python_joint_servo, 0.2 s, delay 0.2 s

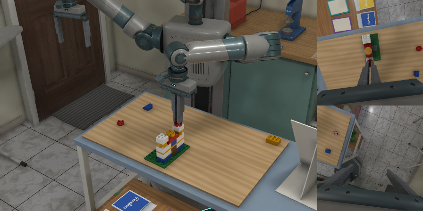R joints -5 126 31 105 -48 100 -150, 420 -432 270, 0 0 -100, 0 -100 0, 128. L joints 120 26 -106 81 -63 92 38, 652 148 144, 0 0 -100, -25 -97 0, 7. Torso joints 531. Base. Camera 1887 647 1009, -78 -36 -52, -41 91 -3
right.servo_j([-0.092, 2.199, 0.547, 1.824, -0.845, 1.753, -2.610])
right.gripper.move(0.128)
left.servo_j([2.089, 0.452, -1.842, 1.421, -1.107, 1.611, 0.658])
left.gripper.move(0.007)
torso.move(0.531)
base.move(0.000, 0.000, 0.000)

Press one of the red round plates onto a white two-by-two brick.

right.servo_j([-0.097, 2.202, 0.547, 1.821, -0.845, 1.751, -2.612])
left.servo_j([2.069, 0.457, -1.848, 1.437, -1.122, 1.589, 0.666])
left.gripper.move(0.008)
